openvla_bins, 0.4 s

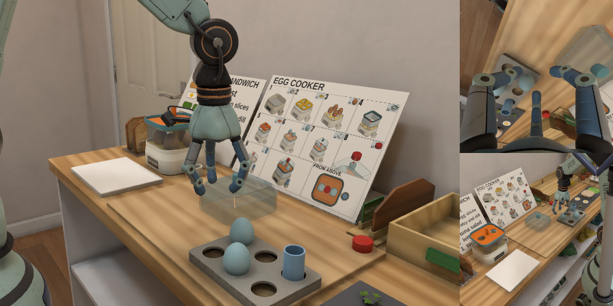R -26 55 744, 0 95 31, 74 -21 63, 52, tips 0 -34 146, 29 17 147, -29 17 147. Base. Camera 395, 0 -96 -30

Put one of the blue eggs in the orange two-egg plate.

149 163 63 126 129 129 93 128 128 128 128 128 128 128 128 128 128 128 128
